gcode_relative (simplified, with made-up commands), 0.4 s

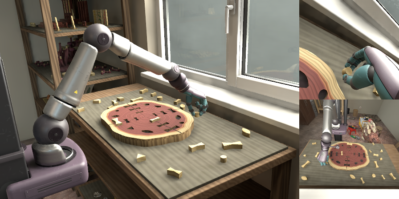R 688 7 93, 0 -3 -100, 97 -26 1, 16, tips 15 33 124, 21 65 125, 4 63 125, -10 41 66, -22 39 60. Base. Camera -94 -979 582, 46 83 -31, 86 -50 -6

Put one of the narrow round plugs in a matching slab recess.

G91 G1 X-37.1 Y25.9 Z-12.4 A-0.2 B0.2 C0.2 S0.9
